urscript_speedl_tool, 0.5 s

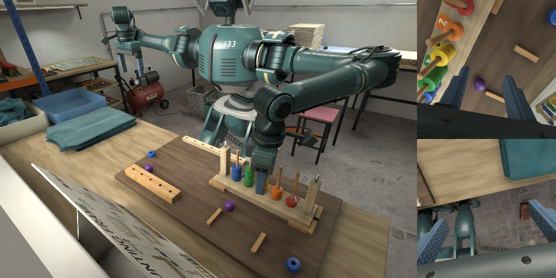R -330 248 968, 0 100 0, -79 0 61, 110. L 123 386 418, 0 100 1, -38 1 -92, 46. Base. Camera 530, -1 52 85, 100 3 0

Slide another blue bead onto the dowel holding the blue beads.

speedl(in_tool([0.000, 0.000, 0.000, 0.00, 0.00, 0.00]), a=5) # right
rq_move(0) # right
speedl(in_tool([0.160, 0.177, 0.130, 0.00, 0.00, 0.00]), a=5) # left
rq_move(149) # left
set_base([0.000, 0.000, 0.000])
